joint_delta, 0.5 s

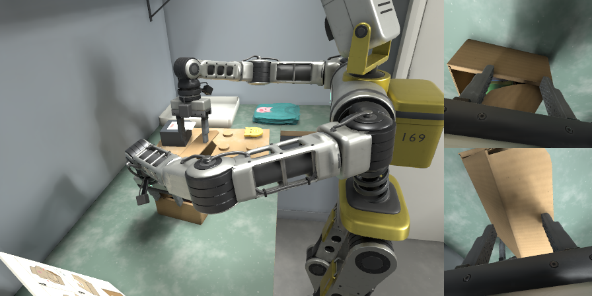R joints 87 5 -72 67 86 -100 -24, 496 30 224, -4 14 -99, -100 8 5, 68. L joints 84 35 -96 69 107 -70 -65, 541 167 83, -3 -33 -94, 100 -9 0, 70. Torso joints 471. Base. Camera 142 763 643, 29 -82 -50, -95 -30 -6

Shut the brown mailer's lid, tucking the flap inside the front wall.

R440533472598443559547500 L497498497499495504501500 B500500500
